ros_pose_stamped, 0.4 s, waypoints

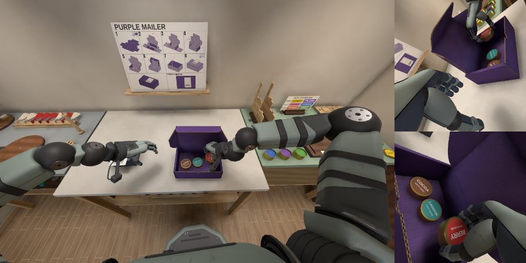R 442 -107 81, 1 0 -100, 92 40 1, 47, tips 13 9 105, 18 68 105, 3 68 105, -10 62 103. L 438 165 140, 11 -14 -98, -60 78 -18, 63, tips 12 -2 105, 17 -77 106, 3 -77 105, -10 -77 103. Base. Camera 131 -8 627, 66 -8 -75, -11 -99 0
right_pose: {position: {x: 0.4424, y: -0.1074, z: 0.0807}, orientation: {x: 0.547, y: 0.837, z: 0.001, w: 0.004}}
right_gripper: {position: 0.0465}
right_thumb: {thumb_x: 0.0128, thumb_y: 0.0088, thumb_z: 0.1048}
right_index: {index_x: 0.0181, index_y: 0.0678, index_z: 0.1052}
right_middle: {middle_x: 0.0032, middle_y: 0.0680, middle_z: 0.1053}
right_ring: {ring_x: -0.0105, ring_y: 0.0617, ring_z: 0.1025}
left_pose: {position: {x: 0.4379, y: 0.1648, z: 0.1396}, orientation: {x: -0.322, y: 0.943, z: -0.083, w: 0.031}}
left_gripper: {position: 0.0625}
left_thumb: {thumb_x: 0.0123, thumb_y: -0.0016, thumb_z: 0.1048}
left_index: {index_x: 0.0174, index_y: -0.0766, index_z: 0.1056}
left_middle: {middle_x: 0.0031, middle_y: -0.0768, middle_z: 0.1055}
left_ring: {ring_x: -0.0105, ring_y: -0.0769, ring_z: 0.1025}
base: {forward: 0.0000, left: 0.0000, turn_left: 0.000}

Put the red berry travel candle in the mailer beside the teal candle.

right_pose: {position: {x: 0.4463, y: -0.1078, z: 0.0287}, orientation: {x: 0.547, y: 0.837, z: 0.001, w: 0.004}}
right_gripper: {position: 0.0320}
right_thumb: {thumb_x: 0.0137, thumb_y: 0.0291, thumb_z: 0.1019}
right_index: {index_x: 0.0175, index_y: 0.0548, index_z: 0.1034}
right_middle: {middle_x: 0.0038, middle_y: 0.0600, middle_z: 0.1042}
right_ring: {ring_x: -0.0104, ring_y: 0.0611, ring_z: 0.1025}
left_pose: {position: {x: 0.4382, y: 0.1637, z: 0.1398}, orientation: {x: -0.322, y: 0.943, z: -0.083, w: 0.031}}
left_gripper: {position: 0.0629}
left_thumb: {thumb_x: 0.0124, thumb_y: -0.0011, thumb_z: 0.1048}
left_index: {index_x: 0.0173, index_y: -0.0769, index_z: 0.1057}
left_middle: {middle_x: 0.0031, middle_y: -0.0770, middle_z: 0.1055}
left_ring: {ring_x: -0.0104, ring_y: -0.0771, ring_z: 0.1025}
base: {forward: 0.0000, left: -0.0001, turn_left: -0.001}
